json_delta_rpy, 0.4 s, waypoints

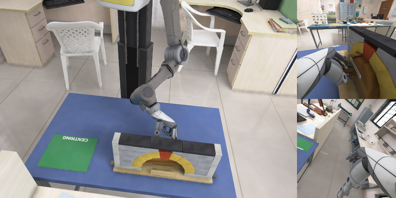R 488 -376 495, 0 0 -100, 100 0 0, 104, tips 9 -10 133, 25 112 135, 7 113 135, -11 113 131. L 593 480 60, 55 16 -82, 29 -96 0, 11, tips 16 -37 134, 31 -63 136, 5 -64 134, -11 -45 62. Base. Camera 1141 606 799, -70 -27 -66, -39 92 4

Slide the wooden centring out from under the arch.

{"right": {"position": {"x": -0.2, "y": -0.2, "z": 0.1}}, "left": {"position": {"x": -36.5, "y": -11.5, "z": 1.5}, "rotation": {"roll": 0.1, "pitch": 0.0, "yaw": -0.4}, "grip": 0.00, "thumb": {"thumb_x": 2.1, "thumb_y": -37.4, "thumb_z": -19.1}, "index": {"index_x": -10.0, "index_y": 21.0, "index_z": -9.9}, "middle": {"middle_x": 1.5, "middle_y": 14.8, "middle_z": -7.0}, "ring": {"ring_x": 0.0, "ring_y": -2.3, "ring_z": -1.5}}, "base": {"forward": 0.1, "left": 0.1, "turn_left": 0.0}}
